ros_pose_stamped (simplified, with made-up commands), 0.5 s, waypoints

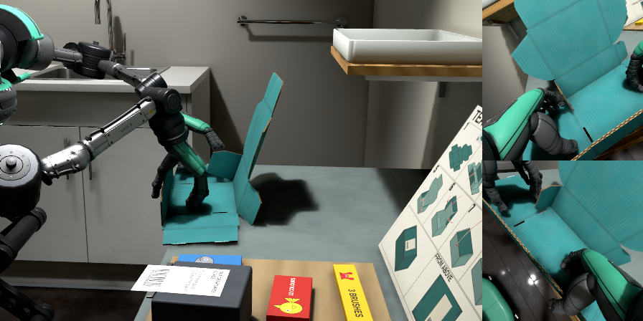R 494 -70 829, -36 1 -93, 88 34 -34, 61, tips 15 7 124, 21 85 125, 4 81 124, -12 80 121, -27 82 109. L 535 135 845, 9 -24 -97, -99 7 -10, 70, tips 15 -4 125, 21 -89 125, 4 -90 125, -13 -90 121, -27 -91 109. Base. Camera 620 -1309 1245, 1 97 -26, 100 -1 1
right_pose: {position: {x: 0.4944, y: -0.0695, z: 0.8288}, orientation: {x: -0.566, y: -0.803, z: 0.101, w: 0.155}}
right_gripper: {position: 0.0607}
right_thumb: {thumb_x: 0.0146, thumb_y: 0.0075, thumb_z: 0.1243}
right_index: {index_x: 0.0214, index_y: 0.0850, index_z: 0.1247}
right_middle: {middle_x: 0.0045, middle_y: 0.0813, middle_z: 0.1244}
right_ring: {ring_x: -0.0121, ring_y: 0.0796, ring_z: 0.1213}
right_little: {little_x: -0.0273, little_y: 0.0817, little_z: 0.1094}
left_pose: {position: {x: 0.5350, y: 0.1354, z: 0.8447}, orientation: {x: 0.672, y: -0.729, z: 0.118, w: 0.050}}
left_gripper: {position: 0.0700}
left_thumb: {thumb_x: 0.0152, thumb_y: -0.0044, thumb_z: 0.1248}
left_index: {index_x: 0.0206, index_y: -0.0890, index_z: 0.1255}
left_middle: {middle_x: 0.0039, middle_y: -0.0897, middle_z: 0.1254}
left_ring: {ring_x: -0.0125, ring_y: -0.0900, ring_z: 0.1215}
left_little: {little_x: -0.0273, little_y: -0.0909, little_z: 0.1086}
base: {forward: 0.0000, left: 0.0000, turn_left: 0.000}

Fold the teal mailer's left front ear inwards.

right_pose: {position: {x: 0.4900, y: -0.0723, z: 0.8185}, orientation: {x: -0.566, y: -0.799, z: 0.117, w: 0.165}}
right_gripper: {position: 0.0609}
right_thumb: {thumb_x: 0.0145, thumb_y: 0.0081, thumb_z: 0.1244}
right_index: {index_x: 0.0212, index_y: 0.0846, index_z: 0.1257}
right_middle: {middle_x: 0.0041, middle_y: 0.0838, middle_z: 0.1253}
right_ring: {ring_x: -0.0121, ring_y: 0.0794, ring_z: 0.1212}
right_little: {little_x: -0.0274, little_y: 0.0817, little_z: 0.1094}
left_pose: {position: {x: 0.5155, y: 0.1855, z: 0.8525}, orientation: {x: 0.632, y: -0.775, z: -0.010, w: 0.008}}
left_gripper: {position: 0.0701}
left_thumb: {thumb_x: 0.0153, thumb_y: -0.0042, thumb_z: 0.1248}
left_index: {index_x: 0.0207, index_y: -0.0885, index_z: 0.1255}
left_ring: {ring_x: -0.0126, ring_y: -0.0895, ring_z: 0.1215}
left_little: {little_x: -0.0273, little_y: -0.0915, little_z: 0.1087}
base: {forward: -0.0001, left: 0.0000, turn_left: 0.000}
